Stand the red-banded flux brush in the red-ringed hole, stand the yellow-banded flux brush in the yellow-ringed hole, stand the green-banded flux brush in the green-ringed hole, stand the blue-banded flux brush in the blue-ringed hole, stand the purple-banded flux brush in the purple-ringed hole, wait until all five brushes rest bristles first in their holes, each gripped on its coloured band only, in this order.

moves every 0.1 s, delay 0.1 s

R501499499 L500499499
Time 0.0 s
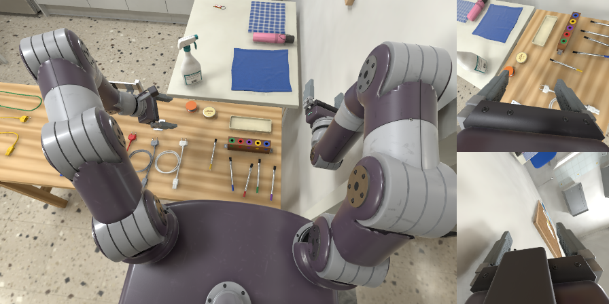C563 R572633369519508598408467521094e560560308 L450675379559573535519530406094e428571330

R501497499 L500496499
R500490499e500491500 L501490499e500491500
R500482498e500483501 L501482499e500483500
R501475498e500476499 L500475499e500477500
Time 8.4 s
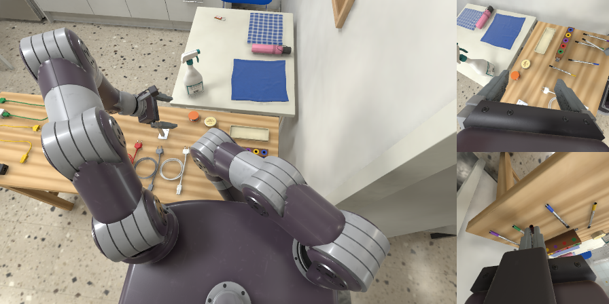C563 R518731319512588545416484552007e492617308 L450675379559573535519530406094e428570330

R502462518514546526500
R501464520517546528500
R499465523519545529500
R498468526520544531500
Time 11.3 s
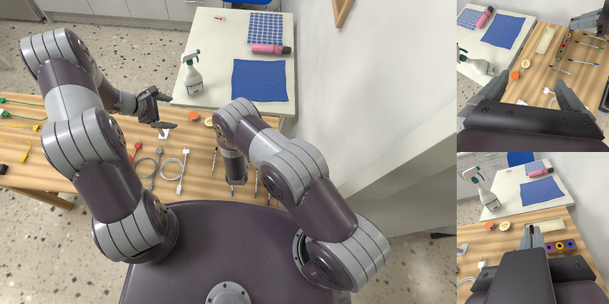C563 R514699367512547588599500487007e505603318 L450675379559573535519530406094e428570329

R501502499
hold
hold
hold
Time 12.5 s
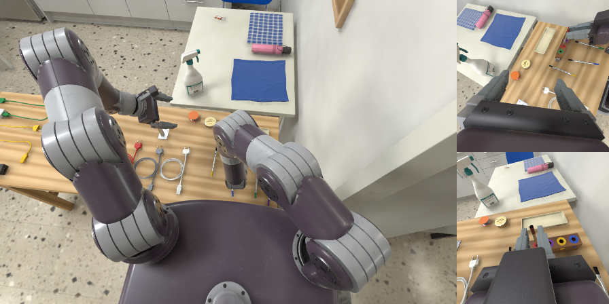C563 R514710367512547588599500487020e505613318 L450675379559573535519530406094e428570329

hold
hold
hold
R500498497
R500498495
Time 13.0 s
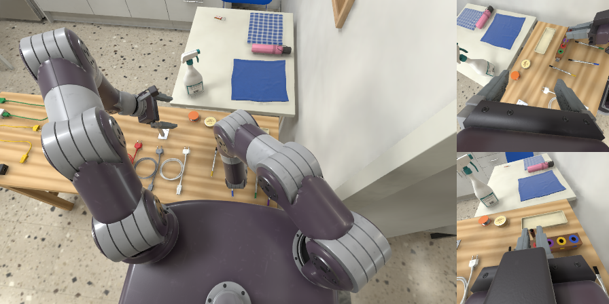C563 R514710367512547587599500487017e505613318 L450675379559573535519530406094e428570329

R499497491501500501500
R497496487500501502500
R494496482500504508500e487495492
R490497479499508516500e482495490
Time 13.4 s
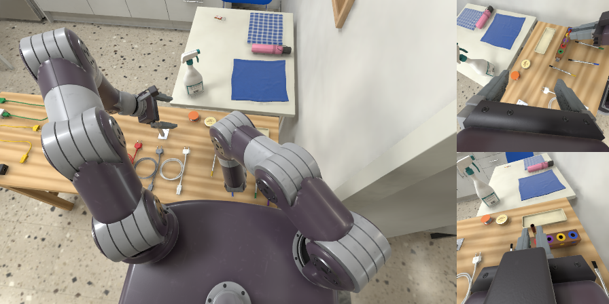C563 R512709363512548587599502486017e503612317 L450675379559573535519530406094e428570329

R485499478498515526500
R481501479497521535500
R479504482497525541500
R478505484497529544533
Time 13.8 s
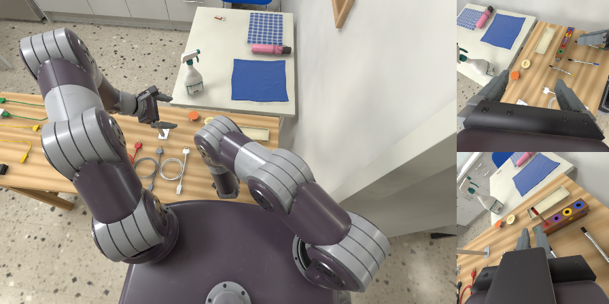C563 R505709355511554583584540463017e495609311 L450675379559573535519530406094e428570330

R478506487496531544500
R478507488495532543500
R479509490495534542500
R480510492495536542500
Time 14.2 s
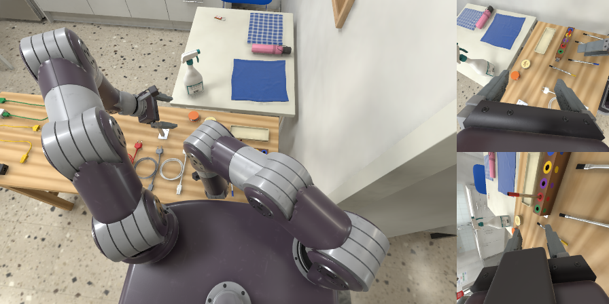C563 R496712350510565575522572435050e491605306 L450675379559573535519530406094e428570330

R481512493495537540500
R483513494495538538500
R484514495495539537500
R486516496495540536500
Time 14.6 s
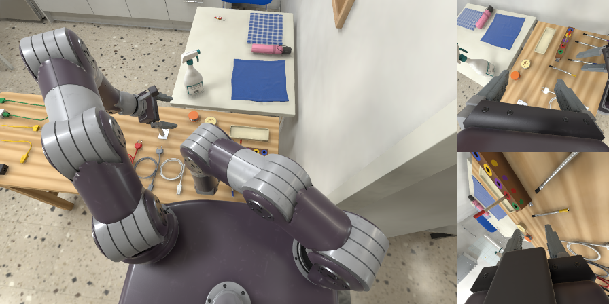C563 R488718348509575566446559440050e489605304 L450675379559573535519530406094e428570330

R489517497494540534500
R492518497494540532500
R495516498495537527500
R498514498496531521500
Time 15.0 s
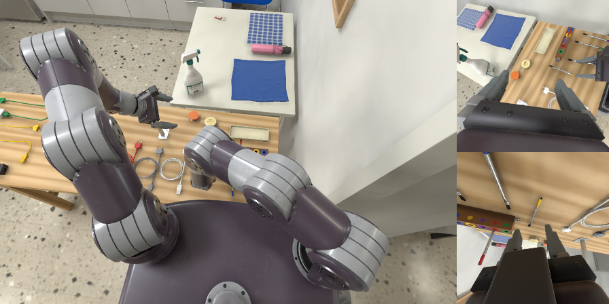C563 R483725347507583555403519484050e491609305 L450675379559573535519530406094e428570330

R500509498497520514500
R501505498498511508500
R502501499499505504500
hold
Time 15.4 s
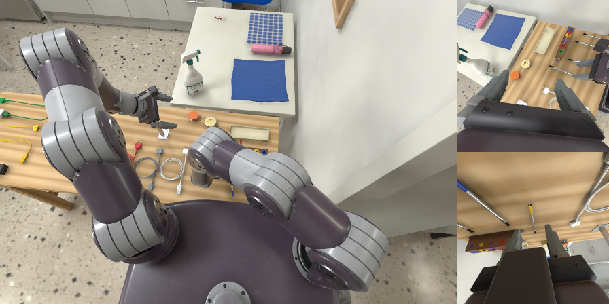C563 R483729346506586550401501511050e492612306 L450675379559573535519530406094e428570330

hold
hold
R499509499500500500480
R498518499500500500474
R499523498
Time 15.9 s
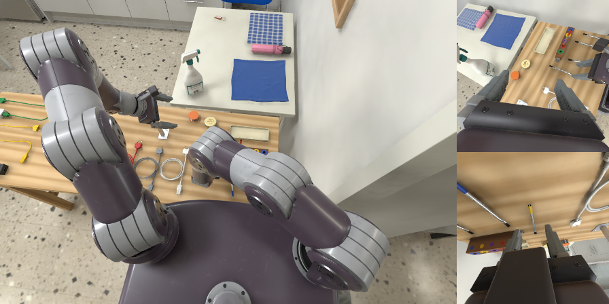C563 R483730347506587550401500512050e493613306 L450675379559573535519530406094e428570330

R500523498501499500500
R501520499
R501514499
R501507499
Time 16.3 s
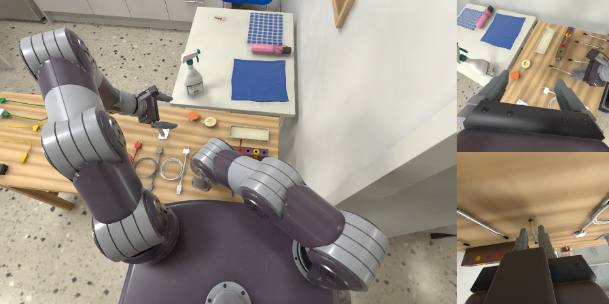C563 R482740346506586550401501511024e493623305 L450675379559573535519530406094e428570330

R501503499
R501501499
hold
hold
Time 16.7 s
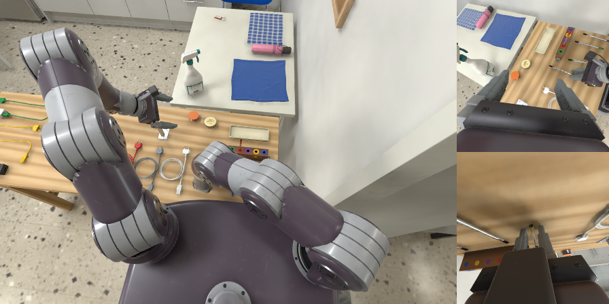C563 R482743347506586550401500511024e493626305 L450675379559573535519530406094e428570330

R501499499500500500476
hold
hold
hold
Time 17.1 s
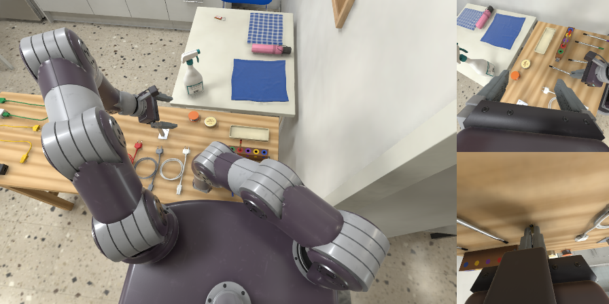C563 R482743347506586550401500511007e493626305 L450675379559573535519530406094e428570330

hold
hold
R501497499
R501493499500499499500
R502486499501495497500
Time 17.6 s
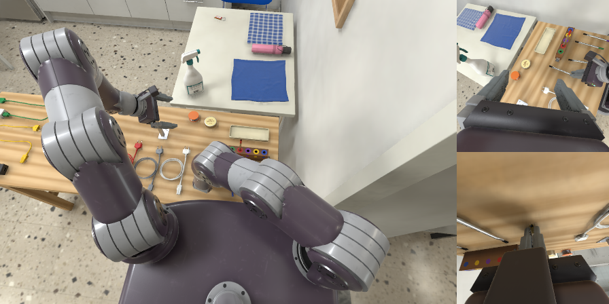C563 R482742347506586550401500511007e493625305 L450675379559573535519530406094e428570330

R503479499502488493500
R506471500503479486500
R510466500504470480500
R515465500505463474500
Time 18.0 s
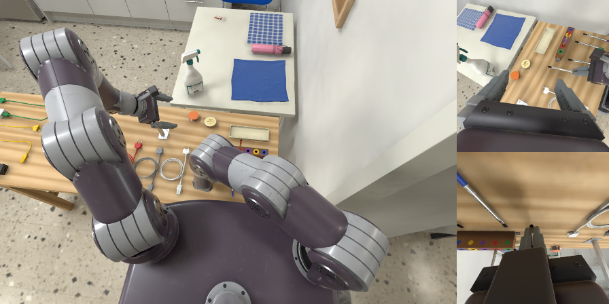C563 R484732347506584554402514488007e492618305 L450675379559573535519530406094e428570330

R519466500505459470500
R523467501506458467500
R525469502506458466500e502479506 Le500501499
R527471503506459464500
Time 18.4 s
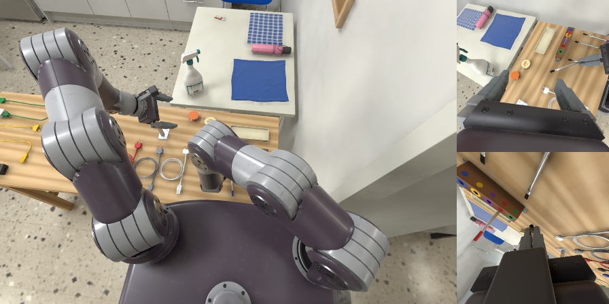C563 R491718347505577563439552441007e493606306 L450675379559573535519529406094e428570330

R530473503507460463500
R532476504507462462500
R533477505507463461500
R536478506507464460500
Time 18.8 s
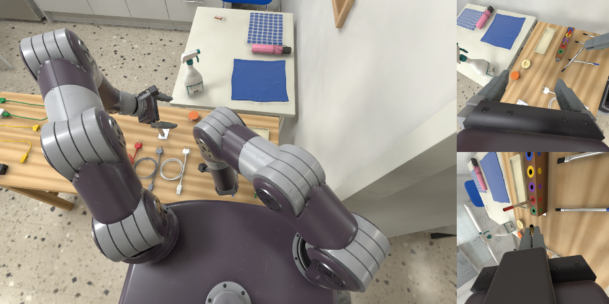C563 R503708349505569572512571431007e496599309 L450675379559573535519530406094e428571329

R537479508507465459500
R539481512507466457500
R539483515507468457500
R537486518507471460500
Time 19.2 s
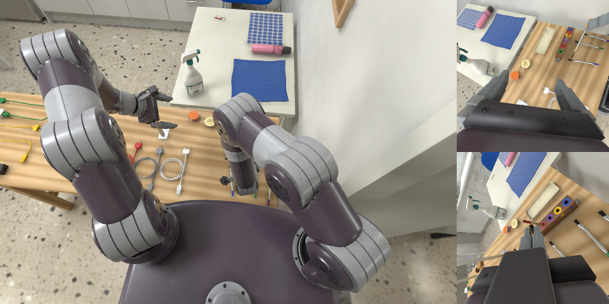C563 R518699353504560580578548460007e506597317 L450675379559573535519530406094e428571329

R534489521507475463500
R526494521505482471500
R517498520504488480500
R509500514502494490500
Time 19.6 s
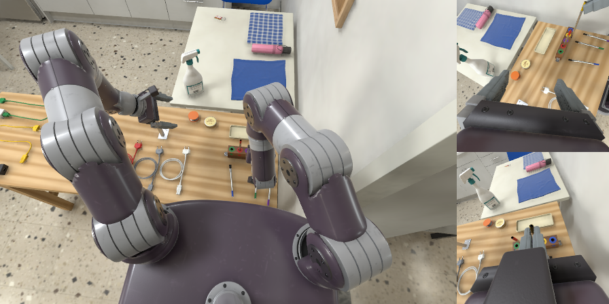C563 R530696362504552585600506492007e521598325 L450675379559573535519530406094e428571329

R504500507501498496500
hold
R501499499500500500500
R501499499
hold
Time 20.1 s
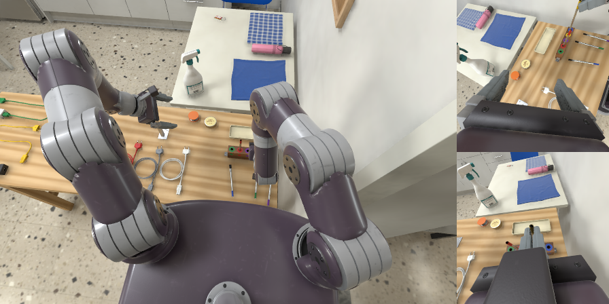C563 R531696365504551586600500496007e525599327 L450675379559573535519530406094e428571329

hold
R501501499
R502502499
R502503499
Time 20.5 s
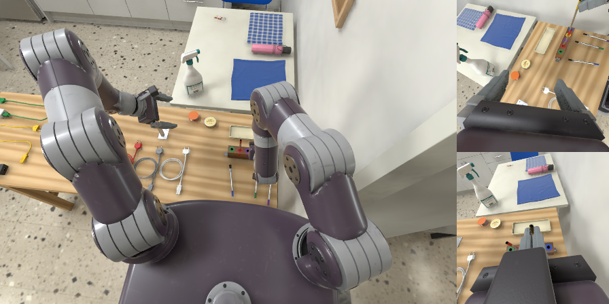C563 R531697365504551586600500496007e525599327 L450675379559573535519530406094e428571329

R501503499
R501504498
R501504498
R501504499
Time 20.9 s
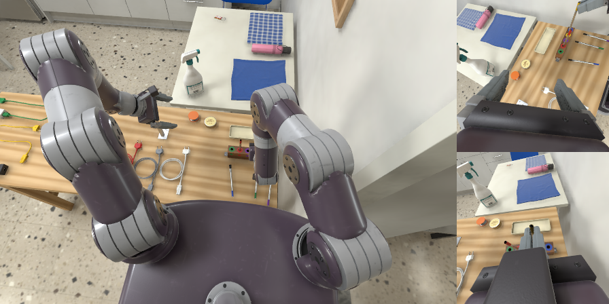C563 R532698365504551586600500496007e525601327 L450675379559573535519530406094e428571329

R501503499
R501502499
hold
hold
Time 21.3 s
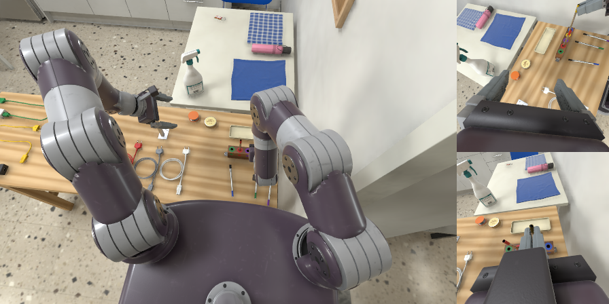C563 R532700365504551586600500496007e525603327 L450675379559573535519530406094e428571329

hold
R501507499
R501514499
R501518499
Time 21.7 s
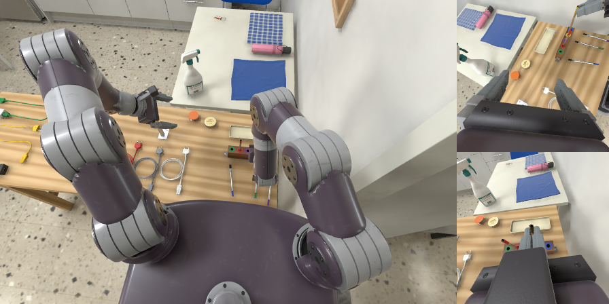C563 R532702365504551586600500496007e525604328 L450675379559573535519530406094e428571329

R500517498
R500513498
R501508498500500500514
R501503499500500500510
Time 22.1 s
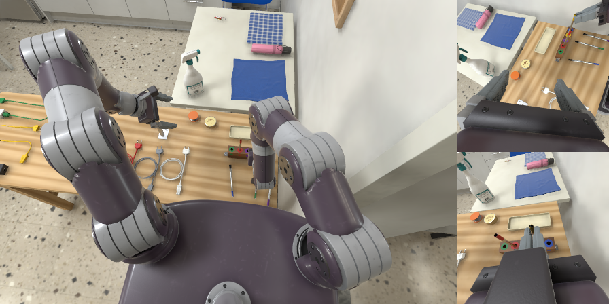C563 R531709365504551586600500496012e525611327 L450675379559573535519530406094e428571329

hold
hold
hold
hold
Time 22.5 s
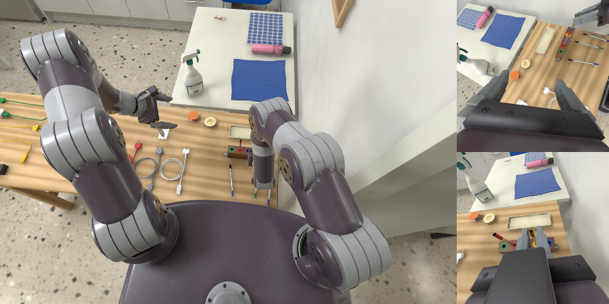C563 R532709365504551586600500496017e525612327 L450675379559573535519530406094e428571329

hold
R501499497
R501498494
R500496488500499499500
R500495482500498497500
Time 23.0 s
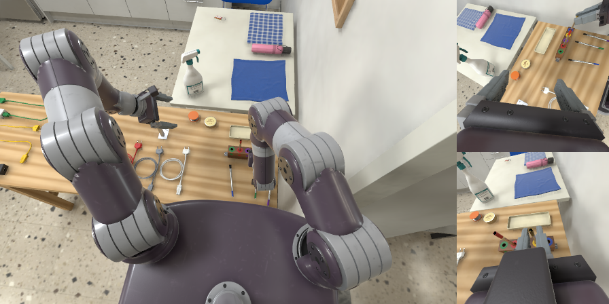C563 R532709363504551586600500496017e525612327 L450675379559573535519530406094e428571329

R501496475498494489500
R502498471496488479500
R502501468494480468500
R503503468493475460533e487502496
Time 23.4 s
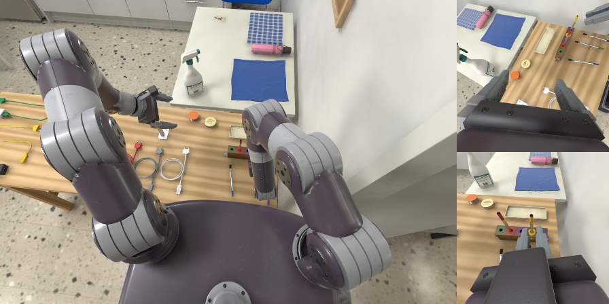C563 R532708353504554584597478509017e521611325 L450675379559573535519530406094e428571329

R504505469492471455500e486504496
R503506470491468454500e485505496
R502508472491466454500e487506494
R501510472490465454500
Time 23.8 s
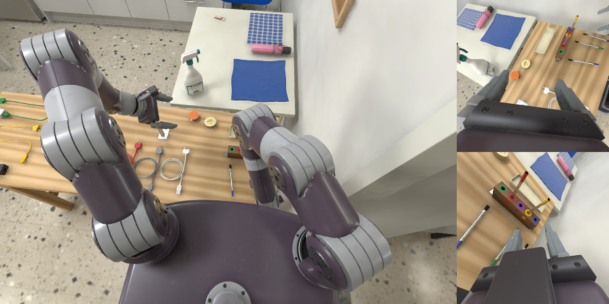C563 R532710340505562578553432550050e515613323 L450675379559573535519530406094e428571329

R501511474490464456500
R500513475490463457500
R499515477490461458500
R498517478490461459500
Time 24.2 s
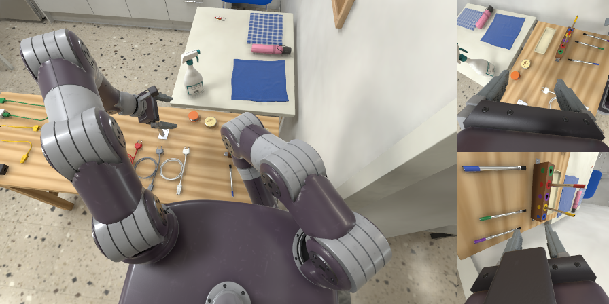C563 R532716330507569572472432568050e509616319 L450675379559573535519530406094e428571329

R497520480490460461500
R496521483490459463500
R496520487490462467500
R497518492491468472500
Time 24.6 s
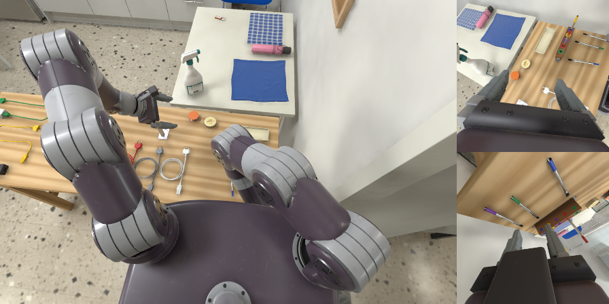C563 R531724323507576565412475539050e503622314 L450675379559573535519530406094e428571330

R498512496494478481500
R499507497497487490500
R500502498499494496500
R500500499
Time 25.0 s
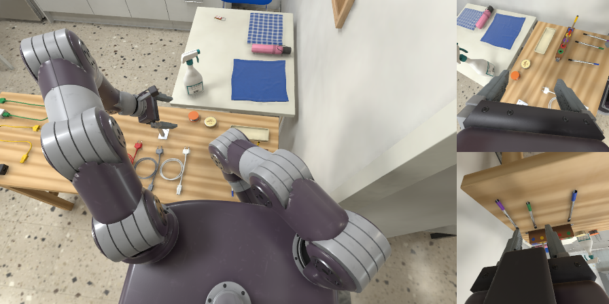C563 R530729321508579561401500513050e502624313 L450675379559573535519530406094e428571329

hold
hold
R501509499500500501480
R501519499500501501474
R501524499
